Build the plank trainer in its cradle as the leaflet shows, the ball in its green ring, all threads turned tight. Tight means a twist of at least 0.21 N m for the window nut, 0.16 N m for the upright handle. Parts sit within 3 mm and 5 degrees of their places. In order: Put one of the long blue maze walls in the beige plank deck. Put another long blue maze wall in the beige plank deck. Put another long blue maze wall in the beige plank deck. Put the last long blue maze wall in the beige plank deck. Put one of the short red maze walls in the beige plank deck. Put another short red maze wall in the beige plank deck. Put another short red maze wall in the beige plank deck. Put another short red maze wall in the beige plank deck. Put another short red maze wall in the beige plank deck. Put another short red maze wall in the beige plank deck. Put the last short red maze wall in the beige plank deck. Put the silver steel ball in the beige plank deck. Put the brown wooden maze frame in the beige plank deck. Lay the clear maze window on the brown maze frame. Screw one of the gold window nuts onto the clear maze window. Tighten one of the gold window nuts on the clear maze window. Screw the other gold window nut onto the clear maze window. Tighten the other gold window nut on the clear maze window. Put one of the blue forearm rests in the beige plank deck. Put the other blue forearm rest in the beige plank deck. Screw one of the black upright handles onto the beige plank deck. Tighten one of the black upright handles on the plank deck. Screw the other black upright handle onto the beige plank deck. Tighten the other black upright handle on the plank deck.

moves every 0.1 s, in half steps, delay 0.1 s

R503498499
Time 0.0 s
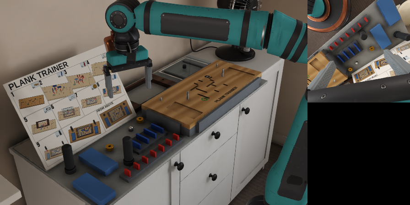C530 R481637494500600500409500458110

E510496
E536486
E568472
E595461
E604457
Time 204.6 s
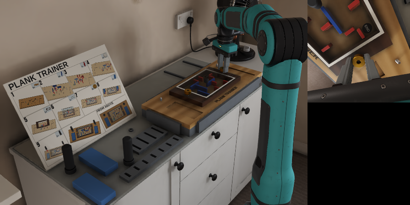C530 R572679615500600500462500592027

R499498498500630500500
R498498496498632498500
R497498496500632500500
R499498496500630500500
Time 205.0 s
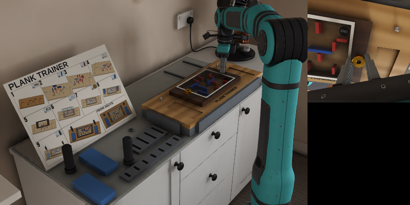C530 R572679615500600500542500591027

R498498497500630500500
R500498497497606500510
R499498497497564501508
hold
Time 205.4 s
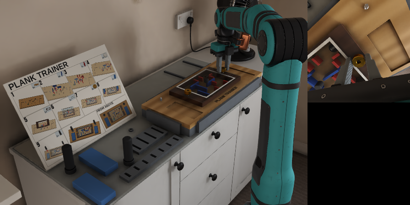C530 R572679615500600500592500539037

R499496497500504500500
R499496497500474500500
R499496497500430500500
R499498497500392500500
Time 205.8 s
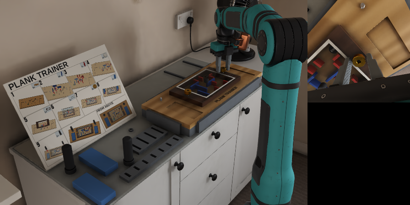C530 R572679615500600500591500542035

R499498497500374500500
R500498497500370500500
R499498498501368502500
R499498498503368501500
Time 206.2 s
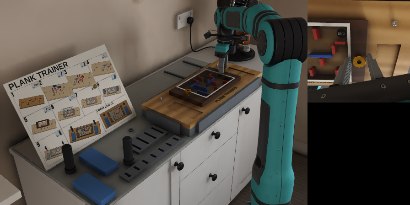C530 R572679615500600499536501593035

R500496498502370500500
R500496498502370500500
R500498498500370500500
R501498498500370500500
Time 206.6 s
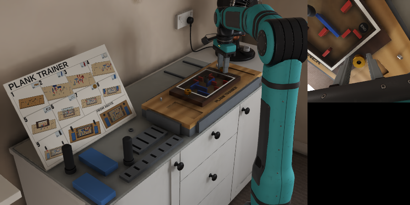C530 R572679615500600500456500590035

R499498497500370500500
R500496497501368501500
R499498498501368502500
R501496497501370502500
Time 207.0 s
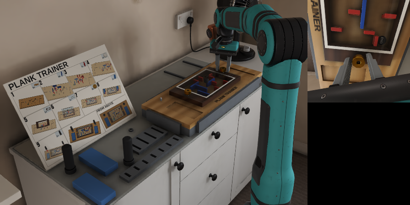C530 R572679615500600500404500528035

R500498498500370500500
R500498498498370500500
R499498498498370500500
R499498497499370502500
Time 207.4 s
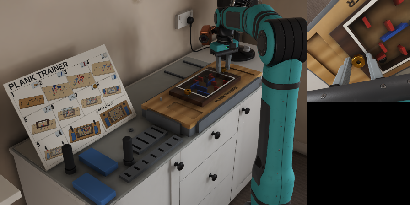C530 R572679615500600500414500449035

R500496497499370502500
R500496497500370500500
R500498500500368500500
R499498498500368500500
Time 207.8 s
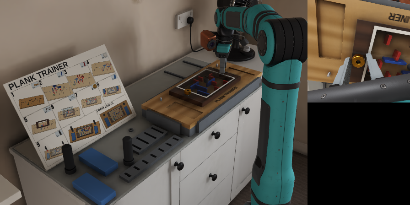C530 R572679615500600500489500401035

R500498498498370500500
R498498498500370500500
R499498497500370500500
R499498497500370500500
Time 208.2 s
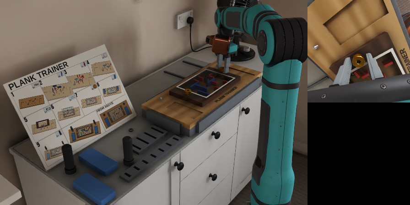C530 R572679615499600500557500418035

R500496497499370499500
R500498500499394498500
R499498498502436499500
R500498498502476500500
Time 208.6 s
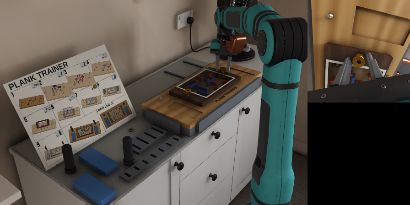C530 R572679615500600500598500481035

hold
hold
hold
R500496498500502500465
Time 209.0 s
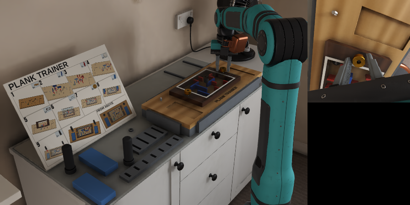C530 R572679615500600500599500483035

hold
R500498498500500500500
hold
R500498498500522500500
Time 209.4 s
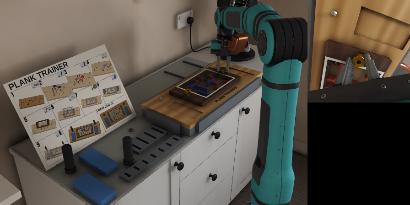C530 R572679615500600500599500483027

R500498498500562500500
R500498498500598500500
R499498498500614500500
R499498498500618500500
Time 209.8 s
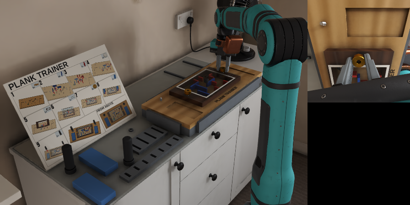C530 R572679615500600500584500445027

R500498497500620500500
R500498497500620500500
R499498497500620500500
R499498497500618500500
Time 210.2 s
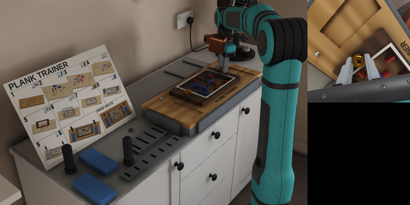C530 R572679615500600500515500401027

R500498498500618500500
R500498496500618500500
R499498496500620500500
R501498497500620500500
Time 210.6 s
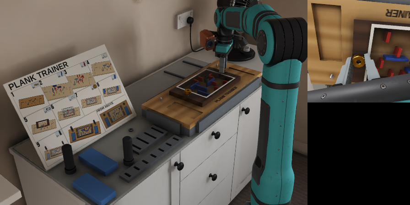C530 R572679615500600500452500412027

R500498497500620500500
R500498497500618500500
R499498497500618500500
R500498496501618498500
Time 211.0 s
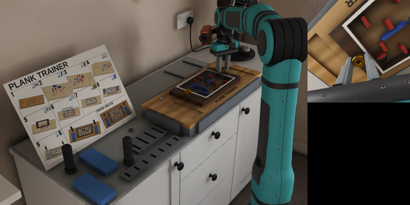C530 R572679615500600499402500478027

R499498496502620498500
R500498496502620498500
R499498496500618500500
R499498496500608500500
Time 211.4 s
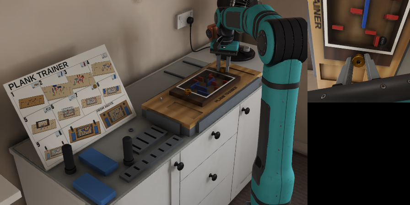C530 R572679615500600500409500542027

R500498496500590500500
R499498496500574500500
R498498496500566500500
R500498497500564500500
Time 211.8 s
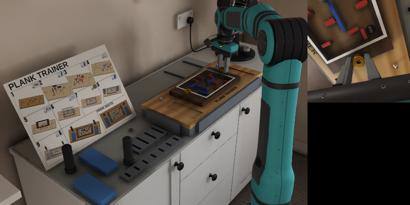C530 R572679615500600500450500587027

R499498497500564500500
R499498497500500500500
hold
hold
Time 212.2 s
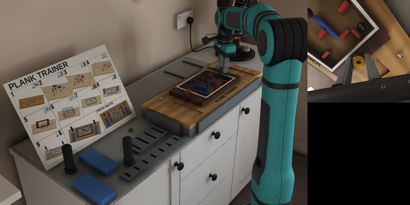C530 R572679615500600500460500592027

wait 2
R499498497500502500500
R499498497500512500500
R499498497500522500500
R501498498500522500500
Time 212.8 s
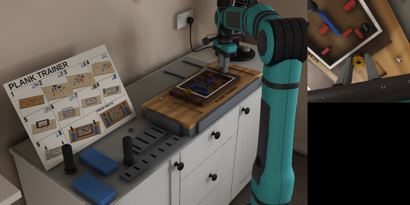C530 R572679615499600500462500592027

hold
hold
hold
R501498498500520500500
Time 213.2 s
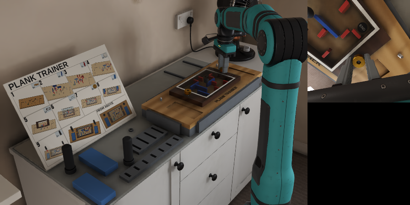C530 R572679615499600500468500595027

R501498498500534500500
R499498498500532500500
hold
hold
